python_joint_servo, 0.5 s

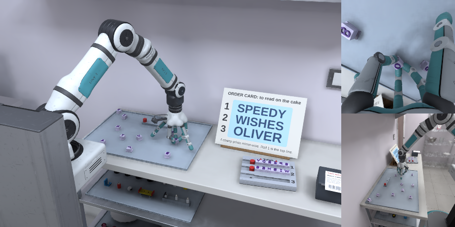R joints 21 44 96 0 40 -9, 587 -201 25, 0 0 -100, 98 -21 0, 18, tips 0 -16 146, 106 -34 135, 10 15 146, -9 15 146, -103 -33 138. Torso joints 750. Base. Camera -716 -707 860, 83 34 -45, 37 -93 -2
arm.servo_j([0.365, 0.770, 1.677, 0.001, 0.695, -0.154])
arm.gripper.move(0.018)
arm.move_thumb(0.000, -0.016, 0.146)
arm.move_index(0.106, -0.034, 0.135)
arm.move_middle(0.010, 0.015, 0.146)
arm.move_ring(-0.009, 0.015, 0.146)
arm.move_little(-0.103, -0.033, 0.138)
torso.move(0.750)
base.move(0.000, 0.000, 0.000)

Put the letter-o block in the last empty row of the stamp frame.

arm.servo_j([0.488, 0.683, 1.699, 0.000, 0.759, -0.335])
arm.gripper.move(0.003)
arm.move_thumb(0.000, -0.004, 0.138)
arm.move_index(0.100, -0.032, 0.140)
arm.move_middle(0.005, 0.005, 0.140)
arm.move_ring(-0.004, 0.003, 0.139)
arm.move_little(-0.100, -0.033, 0.139)
base.move(0.000, 0.000, -0.001)
